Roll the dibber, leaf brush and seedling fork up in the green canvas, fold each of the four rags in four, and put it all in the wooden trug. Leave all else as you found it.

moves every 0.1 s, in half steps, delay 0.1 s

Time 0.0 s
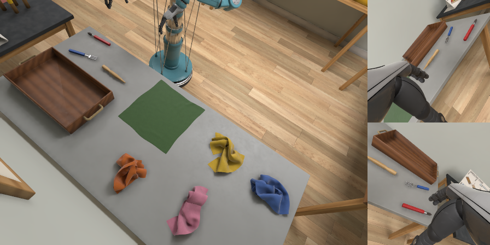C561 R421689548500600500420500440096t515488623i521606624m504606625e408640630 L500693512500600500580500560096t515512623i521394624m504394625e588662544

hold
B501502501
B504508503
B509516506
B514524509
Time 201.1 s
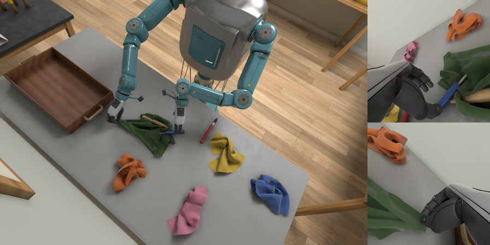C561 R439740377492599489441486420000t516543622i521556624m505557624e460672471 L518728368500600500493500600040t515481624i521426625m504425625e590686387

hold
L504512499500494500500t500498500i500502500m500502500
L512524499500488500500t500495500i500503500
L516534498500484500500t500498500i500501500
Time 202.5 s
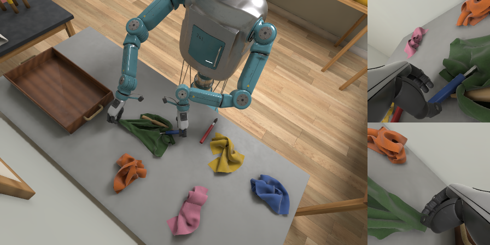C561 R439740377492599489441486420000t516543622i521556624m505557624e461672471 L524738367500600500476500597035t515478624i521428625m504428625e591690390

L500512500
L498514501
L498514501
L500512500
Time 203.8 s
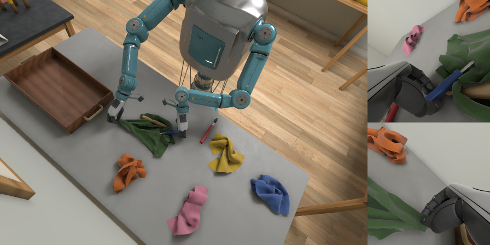C561 R439740377492599489441486420000t516543622i521556624m505557624e461672471 L523743367500600500476500597025t515474624i521433625m504433625e591691391

Lt500497500i500505500m500505500
Lt500497500i500505500m500505500
Lt500496500i500505500m500505500
Li500505500m500506500
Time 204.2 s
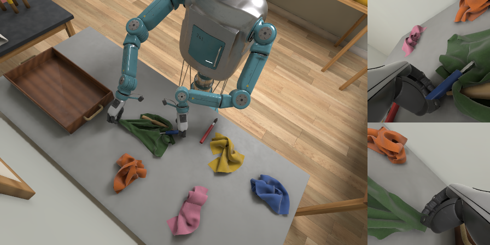C561 R439740377492599489441486420000t516543622i521556624m505557624e461672471 L523743367500600500476500597017t515471624i521439625m504439626e591691391

Lt500501500i500505500m500500499
Lt500494498i499503498m500502498
Lt501485496i499507497m500504498
Lt502478493i499510495m500507497
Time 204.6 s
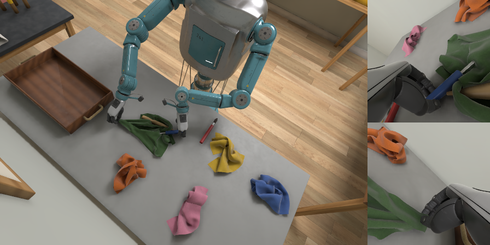C561 R439740377492599489441486420000t516543622i521556624m505557624e461672471 L523743367500600500476500597015t515471624i521442625m504440625e591691391

hold
Li499512496m500508497
hold
hold
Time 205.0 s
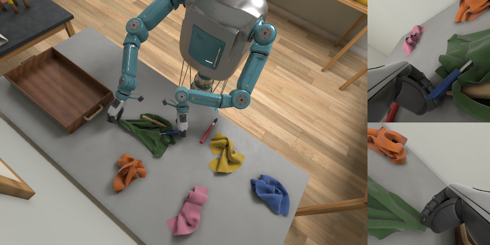C561 R439740377492599489441486420000t516543622i521556624m505557624e461672471 L523743367500600500476500597013t515469624i521441625m504441625e591691391

hold
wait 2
L500498500
L501492502
L503488500
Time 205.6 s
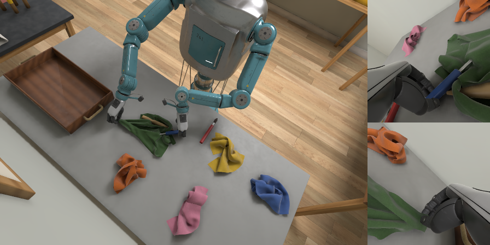C561 R439740377492599489441486420000t516543622i521556624m505557624e461672471 L523743367500600500476500597012t515469624i520441625m504441625e591691391

L503488500
L503488500
L503488500
L503488500t501481494i500512495
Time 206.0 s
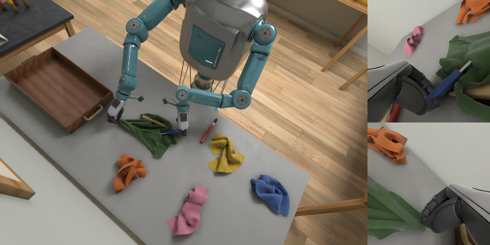C561 R439740377492599489441486420000t516543622i521556624m505557624e461672471 L524740367500600500476500597012t516469624i520441625m504441625e591690391

L506488501
L506488501
L506490501
L506490501
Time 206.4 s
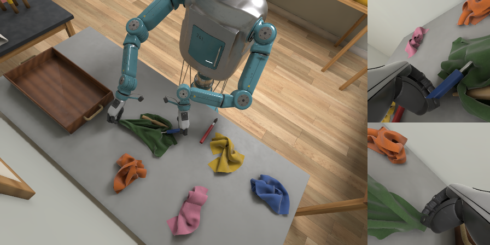C561 R439740377492599489441486420000t516543622i521556624m505557624e461672471 L525738368500600500476500597012t516469624i521442625m504441625e592690390

L507490502503500500500
L508492501506500501500
L508492501508502501500
L510492500511502502500
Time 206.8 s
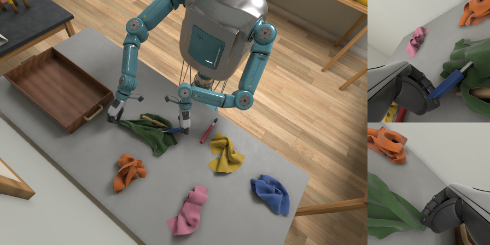C561 R439740377492599489441486420000t516542622i521556624m505557624e461672471 L526736368500600502476498597013t515469624i521442625m504441625e594690389

L510492500512502503500
L510494500512502503500
L510494500512504503500
L510494500511504502500t500481494
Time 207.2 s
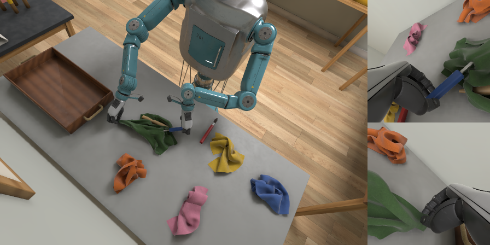C561 R439740377492599489442486420000t516542622i521556624m505557624e461672471 L528734368498599510478490597013t515469624i521442625m504441625e597689388

L510494500511502502500
L510494500511502502500
L513496500510502503500
L513498500510502503500e518494491
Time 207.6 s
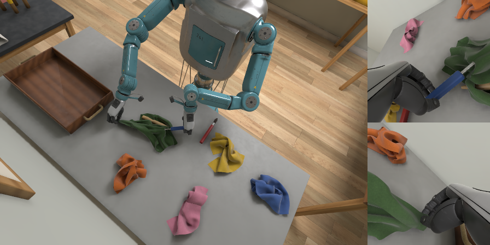C561 R439740377492599489442486420000t516542622i521556624m505557624e461672471 L530733369497598518481482596013t515469624i521442625m504441625e600689387

L513496500510502503500
L513496500511502502500
L511498502511502502500
L511498502510502503500
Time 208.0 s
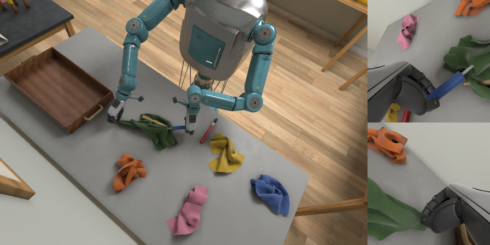C561 R439740377492599489442486420000t516542622i521556624m505557624e460673471 L533732369496597525483475595013t515469624i521442625m504441625e603688386

L513498500510502503500
L513498500508502501500
L514500502508502501500
hold
